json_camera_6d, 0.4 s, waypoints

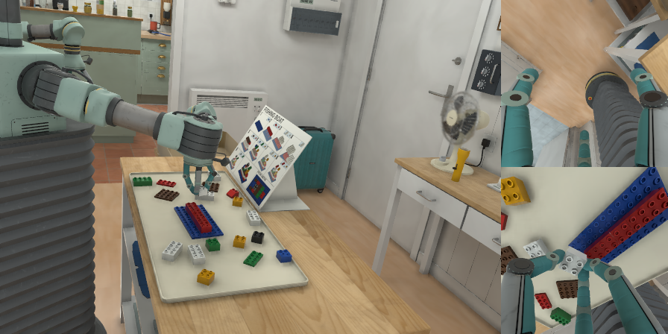R -173 72 1386, -12 93 35, -75 14 -64, 18, tips 0 -40 146, 5 1 147, -5 1 147. L -711 -304 1762, -12 93 35, 99 8 10, 142, tips 0 82 147, 71 -41 147, -71 -41 147. Base. Camera 648, 12 -93 -35
{"right": {"position": [-0.173, 0.072, 1.386], "rotation": [0.649, 0.338, -0.682, -0.751, 0.143, -0.645], "gripper": 0.018, "thumb": [0.000, -0.040, 0.146], "index": [0.005, 0.001, 0.147], "middle": [-0.005, 0.001, 0.147]}, "left": {"position": [-0.711, -0.304, 1.762], "rotation": [-0.067, -0.355, 0.932, 0.991, 0.084, 0.104], "gripper": 0.142, "thumb": [0.000, 0.082, 0.147], "index": [0.071, -0.041, 0.147], "middle": [-0.071, -0.041, 0.147]}, "base": [0.000, 0.000, 0.000]}

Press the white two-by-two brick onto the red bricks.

{"right": {"position": [-0.150, 0.115, 1.286], "rotation": [0.483, 0.351, -0.802, -0.867, 0.062, -0.495], "gripper": 0.036, "thumb": [0.000, -0.016, 0.138], "index": [-0.027, -0.015, 0.120], "middle": [0.026, -0.015, 0.119]}, "left": {"position": [-0.711, -0.304, 1.762], "rotation": [-0.067, -0.355, 0.932, 0.991, 0.085, 0.104], "gripper": 0.142, "thumb": [0.000, 0.082, 0.147], "index": [0.071, -0.041, 0.147], "middle": [-0.071, -0.041, 0.147]}, "base": [0.000, 0.000, 0.000]}
